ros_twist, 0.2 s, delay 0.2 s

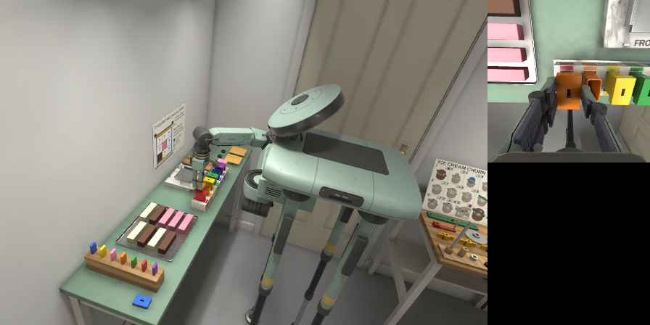R 522 -120 142, 0 0 -100, 2 -100 0, 33. Base. Camera 139 878 947, 16 -83 -53, -95 -27 14

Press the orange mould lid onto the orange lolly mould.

twist: {linear: {x: -0.007, y: -0.041, z: -0.020}, angular: {x: 0.00, y: 0.00, z: 0.00}}
gripper: {position: 0.000}
cmd_vel: {linear: {x: 0.000, y: 0.000}, angular: {z: 0.00}}
